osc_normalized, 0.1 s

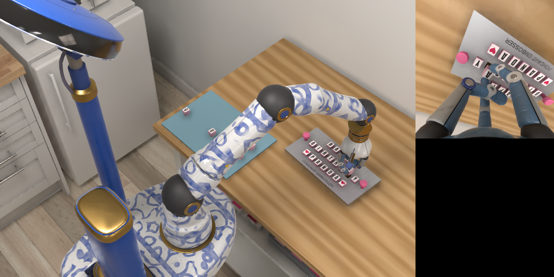R 596 -166 65, -1 -5 -100, 8 100 -5, 29, tips 0 29 102, 16 10 152, -17 10 151. Base. Camera -415 -717 1513, 40 50 -76, 75 -66 -5

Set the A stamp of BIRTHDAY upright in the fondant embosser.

[0.003, 0.000, -0.011, -0.002, 0.014, 0.007, 0.80, 0.000, 0.000, 0.000, 0.000, 0.000, 0.000, 0.000, 0.000, 0.000, 0.000, 0.000, 0.000]
